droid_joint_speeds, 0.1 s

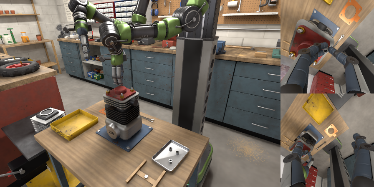R joints 22 15 107 41 -106 121, 535 -336 385, 0 0 -100, -59 -81 0, 126, tips 0 -75 146, 12 74 147, -12 74 147. L joints -34 35 55 36 -108 67, 507 -140 259, 0 1 -100, -89 -46 -1, 4, tips 0 11 145, 12 -7 147, -12 -14 147. Torso joints 829. Base. Camera 1027 395 549, -70 -56 -44, -61 79 -4

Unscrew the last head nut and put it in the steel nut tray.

[0.00, 0.00, -0.01, 0.00, 0.00, 0.00, 0.00, 0.000, 0.000, 0.000, 0.000, 0.000, 0.000, 0.000, 0.000, 0.000, 0.03, -0.28, 0.45, 0.12, 0.64, 1.06, 1.00, 0.000, 0.000, 0.000, 0.000, 0.000, 0.000, 0.000, 0.000, 0.000, 0.000, 0.000, 0.000, 0.00]
